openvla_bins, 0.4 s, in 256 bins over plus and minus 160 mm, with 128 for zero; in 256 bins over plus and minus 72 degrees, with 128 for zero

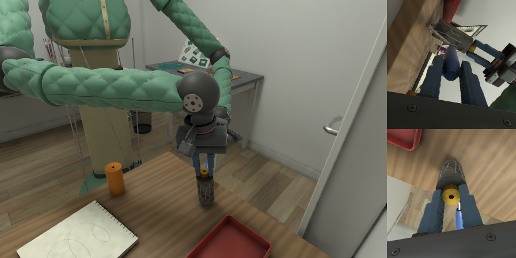R 28 104 540, 9 83 54, -99 1 15, 22. L 65 73 699, -20 57 -80, 20 -77 -60, 23. Base. Camera 472, 3 -88 -48

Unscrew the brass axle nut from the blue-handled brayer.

128 127 127 120 58 82 0 128 128 128 128 128 128 32 128 128 128
